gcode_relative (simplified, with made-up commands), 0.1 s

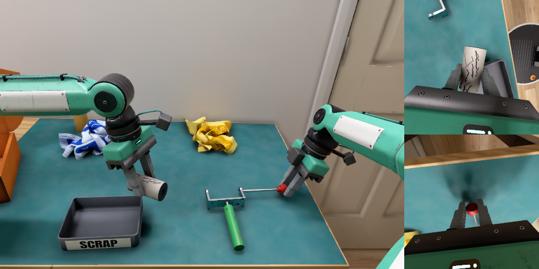R 713 -322 26, -13 33 -93, -93 -37 0, 23. L 537 -2 100, -3 -28 -96, -99 16 -1, 39. Camera 90 -229 524, 84 19 -51, 25 -97 5

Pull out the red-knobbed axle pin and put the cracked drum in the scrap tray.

T1 G91 G1 X0.0 Y-0.1 Z0.0 A0.0 B0.0 C0.0 S0.8
T2 G91 G1 X-12.5 Y17.3 Z-6.6 A-0.1 B0.2 C-3.5 S29.6
